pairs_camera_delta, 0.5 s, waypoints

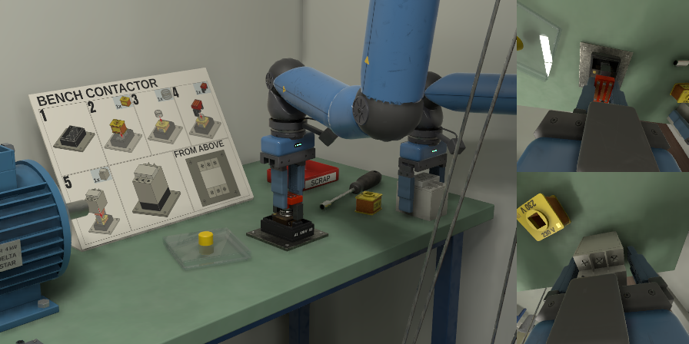R 327 56 1649, 0 96 29, 73 -20 65, 86. L 55 49 1515, 1 96 28, 74 -20 65, 30. Base. Camera 559, -1 -96 -29

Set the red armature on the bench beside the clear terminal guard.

R: position x=+0 y=-51 z=-16 | L: position x=-4 y=-34 z=-24 grip=-6 | base forward=+0 left=+0 turn_left=+0.0
